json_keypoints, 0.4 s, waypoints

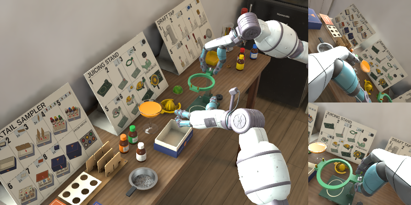R 658 -303 198, 6 22 -97, 97 -25 0, 25, tips 21 35 153, 34 79 155, 9 80 154. L 642 24 240, 41 -84 -35, -80 -52 31, 119, tips 21 13 152, 30 -130 154, 6 -130 154. Base. Camera 423 1129 1163, 26 -74 -63, -95 -33 0
{"right": {"points": [651.2, -329.1, 314.7, 636.4, -296.9, 197.9, 679.7, -308.2, 197.9], "thumb": [20.9, 34.6, 152.6], "index": [33.7, 79.5, 154.7], "middle": [9.2, 79.9, 153.8]}, "left": {"points": [592.7, 124.6, 282.3, 587.2, -12.4, 261.6, 697.7, 60.1, 218.8], "thumb": [21.4, 13.5, 151.9], "index": [29.9, -129.6, 153.6], "middle": [5.8, -130.1, 154.5]}, "base": [0.0, 0.0, 0.000]}

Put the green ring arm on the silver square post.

{"right": {"points": [651.1, -329.3, 313.9, 634.9, -296.3, 197.1, 681.2, -308.4, 197.1], "thumb": [20.8, 32.4, 152.6], "index": [33.7, 80.2, 154.6], "middle": [9.2, 81.7, 154.1]}, "left": {"points": [592.7, 124.8, 282.2, 587.2, -12.2, 261.5, 697.8, 60.3, 218.7], "thumb": [21.3, 13.5, 151.9]}}
